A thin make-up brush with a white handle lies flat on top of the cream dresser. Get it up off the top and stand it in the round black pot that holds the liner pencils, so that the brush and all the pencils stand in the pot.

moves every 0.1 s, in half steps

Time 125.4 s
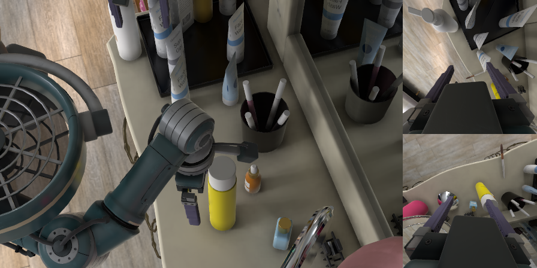C560 R492750361503600502513497599080e452715328 L465755454502600497600498494080e419712485

R500500500500500500460
R495508507500498498460
R487522518501496494460e494506487
R478540533500492490460e490504478
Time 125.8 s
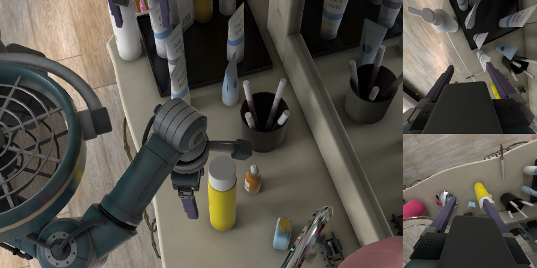C560 R491753363506600502511497599061e451716327 L465755454502600497600498494080e419712485

R468554545500488488464e488508478
R460564554500484486500
R455570559501484484500
R453574563501484482500
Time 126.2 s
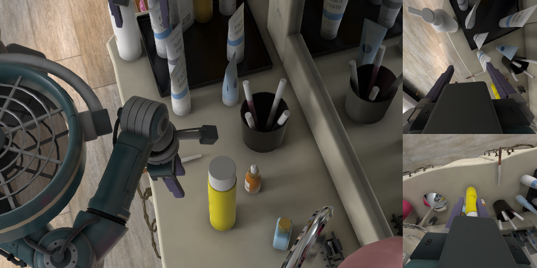C560 R482767375517598503500497600030e449720324 L465755454502600497600498494080e419712485

R453576565501482482500
R453574565501482484500
R453574565503482484500
R455574563503482482500
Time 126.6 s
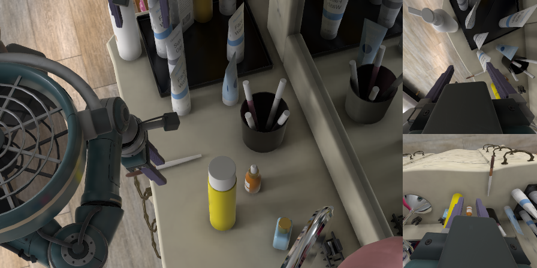C560 R472783388529596506487497599030e450728328 L465755454502600498600498494080e419712485

R455576563501484482500
R460574558501486484500
R465572553500486486500
R475564542500488488500
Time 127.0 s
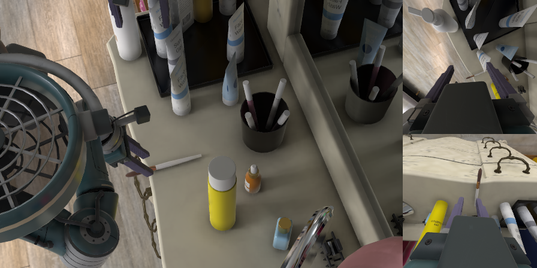C560 R464799400539592510476499597030e450739338 L465755454502600498600498494080e419712485

R480556533502490490500e495532532
R488540520501494494500
R494528511
R499516508500498498500
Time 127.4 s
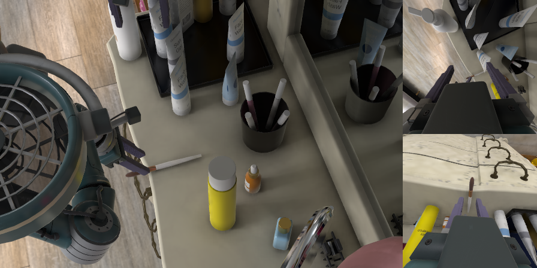C560 R462806404542590512473500596030e449745344 L465755454502600498600498494080e419712485

R500510502
R500506502
hold
hold
R500502500
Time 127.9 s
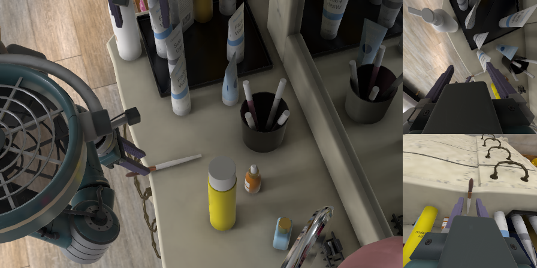C560 R462808405542590512472500596030e449746344 L465755454502600497600498494080e419712485

R504512501
R508522501
R508528501
R508528501
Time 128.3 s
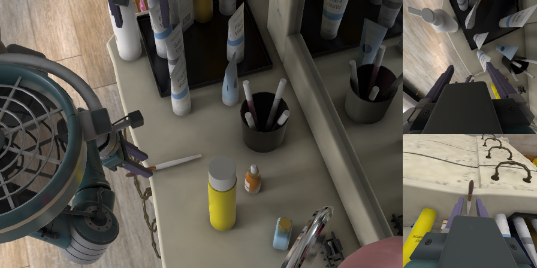C560 R463812405542590512472500596030e448747344 L465755454502600498600498494080e419712485

R506522501502500500500
R504516503
R502508500
hold
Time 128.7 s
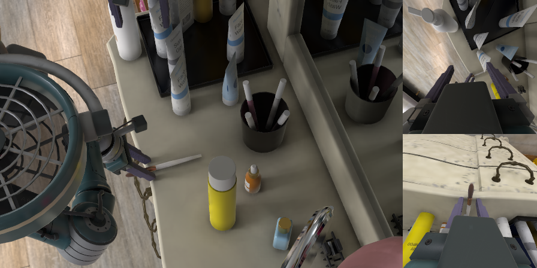C560 R464815405542590513472499596030e447748344 L465755454502600498600498494080e419712485

hold
R500500500500500500470
hold
hold
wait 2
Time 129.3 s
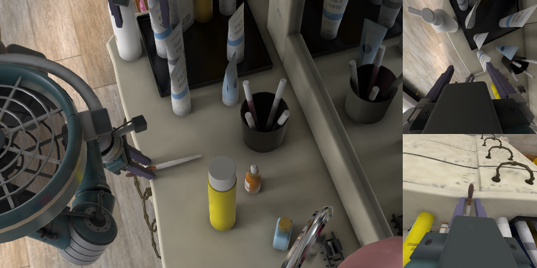C560 R464815405542590513472499596019e447748344 L465755454502600497600498494080e419712485

hold
hold
hold
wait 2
R498478500502502502500
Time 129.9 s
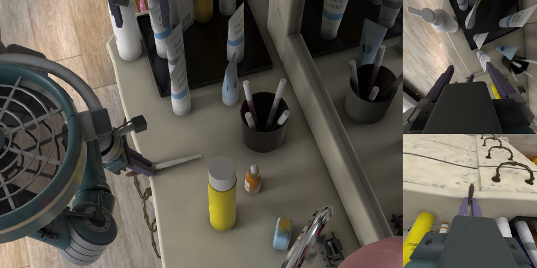C560 R464815405542590513472499596009e447748344 L465755454502600497600498494080e419712485

R494454501506506503500
R495436503513514506500
R495430507520522512500
R500430510524526512500
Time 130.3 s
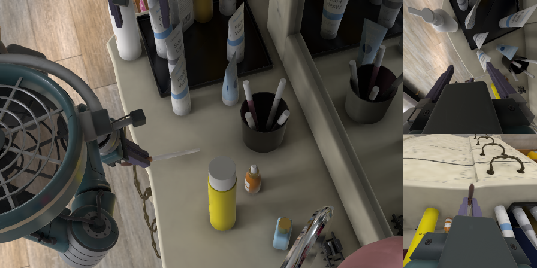C560 R463803406539591517482490598009e449745341 L465755454502600497600498494080e419712485

R502438512526526513500e505478483
R504446515526526513500
R506452515526526515500
R506458515526526515500
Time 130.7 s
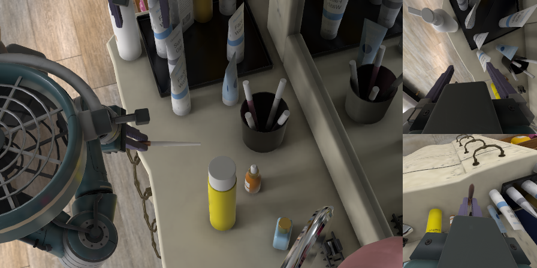C560 R463791409534590527502471596009e450741338 L465755454502600497600498494080e419712485

R508458513528526513500
R508460515528528513500
R510464514526528513500
R511464516526526513500
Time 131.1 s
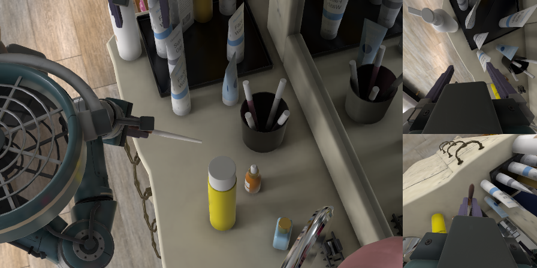C560 R465783412532587538524454585009e449741335 L465755454502600497600498494080e419712485

R512466514526526513500
R514466513526526513500
R514468514526526515500
R516468515526526513500
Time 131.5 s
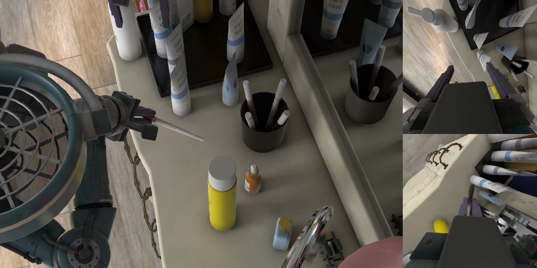C560 R468776415532582548544442569009e448741332 L465755454502600497600498494080e419712485

R518470513526528513500
R518470511528528513500e494500487
R520470514528526513500
R520472514526526513500
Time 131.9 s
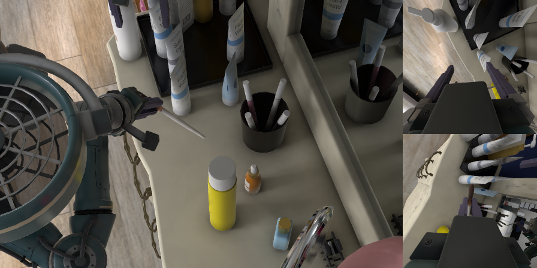C560 R472769418535575557561436546009e447741331 L465755454502600497600498494080e419712485

R522472514526526513500
R524472512526526513500
R524472512526526513500
R527474511526528513500
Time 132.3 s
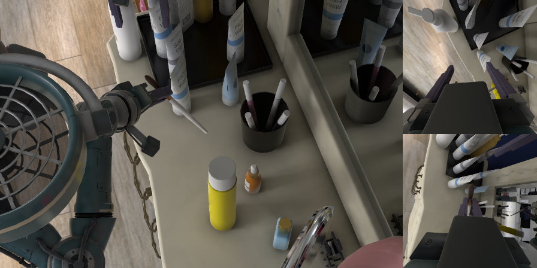C560 R477763420540567563574436521009e446743331 L465755454502600497600498494080e419712485

R529474511526528513500
R529474511528526513500
R531476511526526513500e491528519
R533478510526526513500e485542530
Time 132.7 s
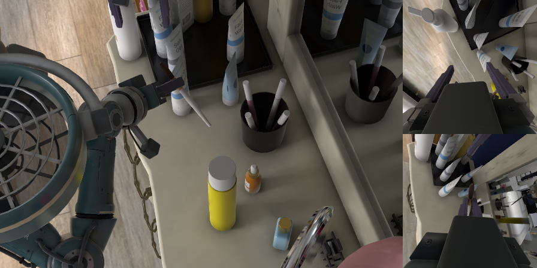C560 R483758423546558567581442493009e444747333 L465755454502600497600498494080e419712485

R533478510526526513500e481548539
R535478508526528513500e480546547
R537478508526528513500e481542554
R539480509526528513500e480538559
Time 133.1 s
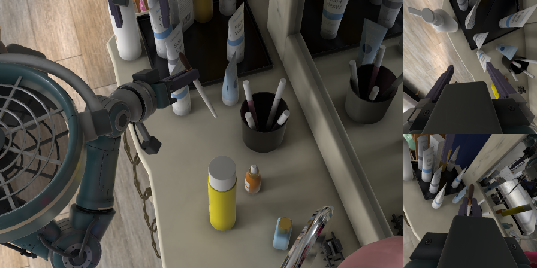C560 R490753424554550568583454467009e441756343 L465755454502600498600498494080e419712485

R543480507526528513500e479534565
R547480508526526513500e478528569
R550484506526526513500e478520571
R554486507526526513500e482512568
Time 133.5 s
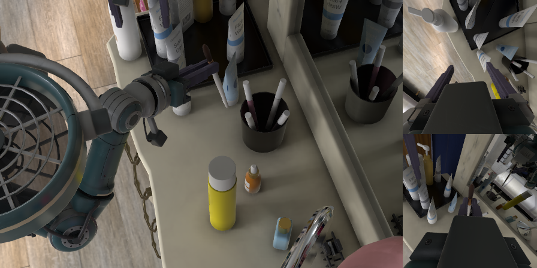C560 R500750426562543565578471445009e436762357 L465755454502600498600498494080e419712485

R558488506524526512500e489502563
R560492506521524510500e498492548
R560494504517520507500e504488539
R552498503513514504500e507486530
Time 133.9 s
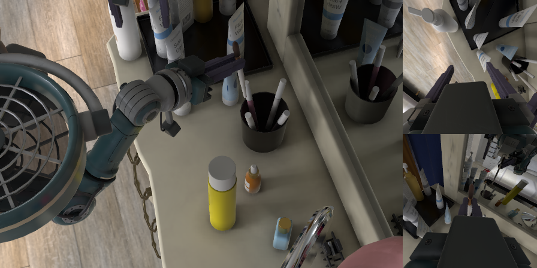C560 R512748427569539561569487429009e435761368 L465755454502600498600497494080e419712485

R542502503510508504500e509488518
R524500500504504501500
hold
hold
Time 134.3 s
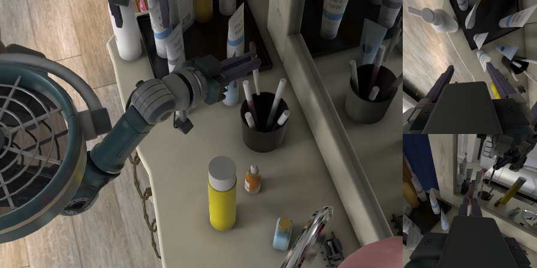C560 R518748427571537560567491426009e437760370 L465755454502600498600498494080e419712485

hold
R500518502
R498540502
R496562501
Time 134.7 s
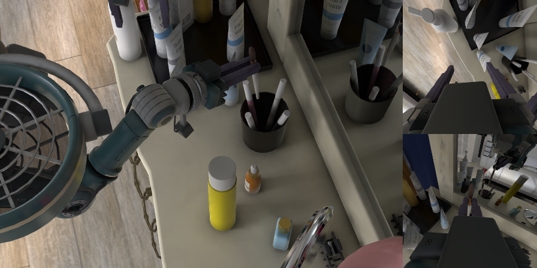C560 R518754428571537560567491426009e435761369 L465755454502600497600498494080e419712485

R494574499
R494584499e459528503
R494588501e455524515
R494584501e462518510
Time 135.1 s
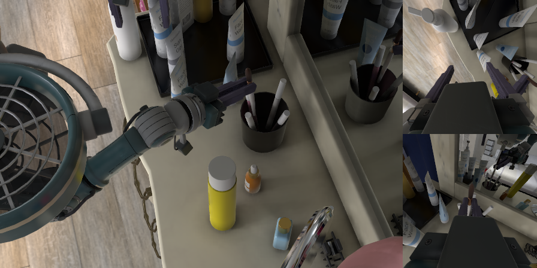C560 R516771428571537560567491426009e427767370 L465755454502600498600498494080e419712485

R492574499e474514500
R494562499e483510495
R496550501e486506500
R496536499e489504506
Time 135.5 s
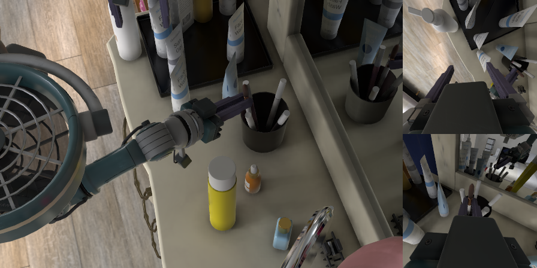C560 R515784428571537560567491426009e423769370 L465755454502600497600498494080e419712485

R496524499
R500512500
hold
R500500500
hold
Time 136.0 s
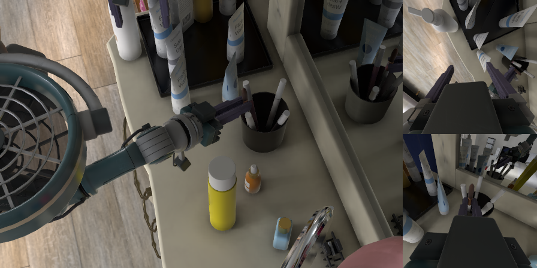C560 R515786428571537560567491426009e422769370 L465755454502600497600498494080e419712485

R500500500500500500510
R500500500500500500509
hold
hold
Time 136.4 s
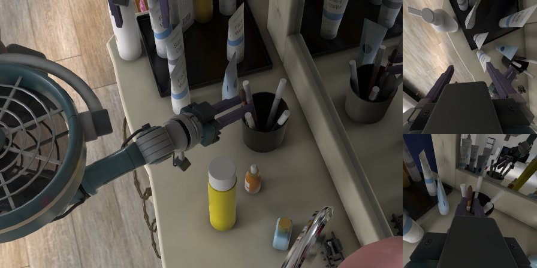C560 R515786428571537560567491426019e421769370 L465755454502600497600498494080e419712485

R498498500
R489492492
R478484484
R464474474
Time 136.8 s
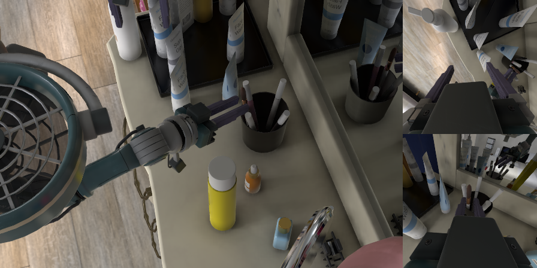C560 R512783426571537560567491426018e419771369 L465755454502600497600498494080e419712485

R455464466
R448456459
R446452456500500500537
R448456459
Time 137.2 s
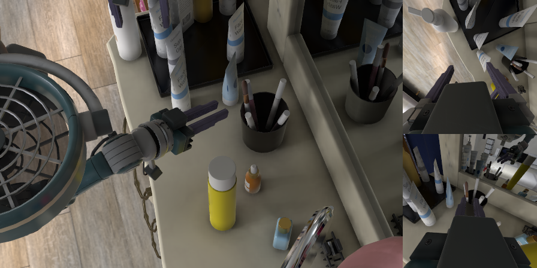C560 R501774417571537559567491426018e411774366 L465755454502600497600498494080e419712485

R457464464e475508478
R466470472
R475476478
R486486487e491500507
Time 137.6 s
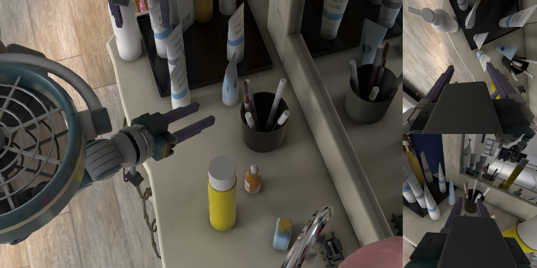C560 R494768411571537559566491426037e406775363 L465755454502600497600498494080e419712485

Re494500509
hold
hold
hold
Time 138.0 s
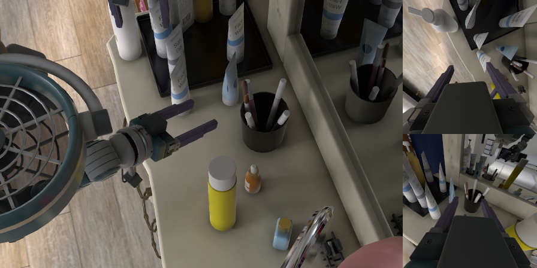C560 R494768411571537559567491426055e405775364 L465755454502600497600498494080e419712485

hold
hold
hold
hold
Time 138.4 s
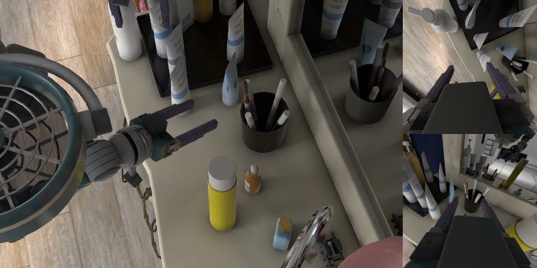C560 R494768411571537560567491426055e406775364 L465755454502600497600498494080e419712485

hold
hold
hold
hold
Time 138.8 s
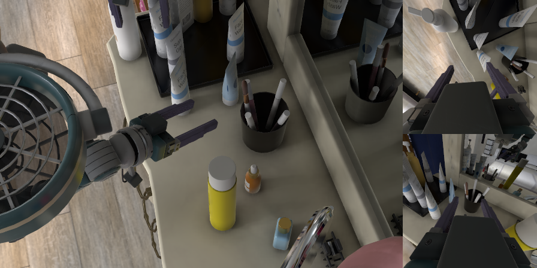C560 R494768411571537560567491426055e406775364 L465755454502600497600498494080e419712485

done
